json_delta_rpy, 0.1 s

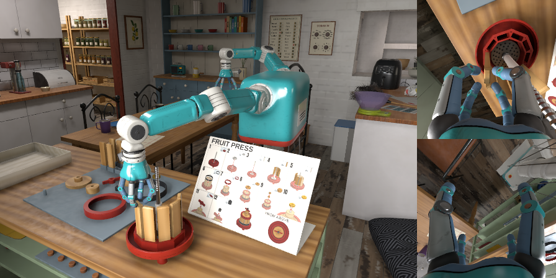R 393 -281 318, 0 0 -100, 0 100 0, 126, tips 0 -73 123, 72 0 123, 0 72 123, -72 0 123. L 166 858 181, 1 0 -100, 36 -93 1, 32, tips 0 23 123, 23 0 123, 0 -22 123, -22 0 123. Base. Camera -384 1484 632, 43 -85 -31, -89 -45 0

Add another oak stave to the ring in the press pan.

{"left": {"position": {"x": 13.2, "y": -4.2, "z": 9.0}, "rotation": {"roll": 0.0, "pitch": 0.0, "yaw": 0.5}}}
